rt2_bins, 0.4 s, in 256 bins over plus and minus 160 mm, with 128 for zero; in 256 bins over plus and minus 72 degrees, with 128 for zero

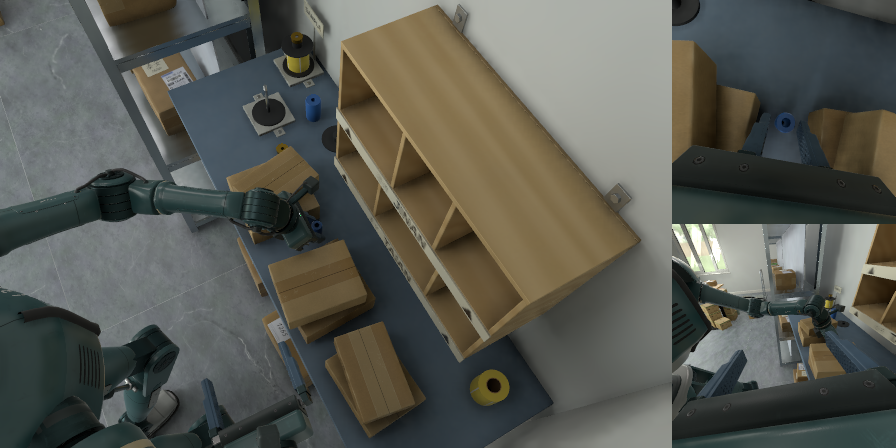R 290 -222 289, 36 90 -23, 93 -33 16, 110. L 590 -40 50, 47 -15 -87, -31 -95 0, 38. Base. Camera 271 -400 1053, 32 30 -90, 72 -70 2

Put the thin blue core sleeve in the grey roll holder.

0 128 128 128 128 128 128 0 135 126 115 128 128 128 167 128 128 128
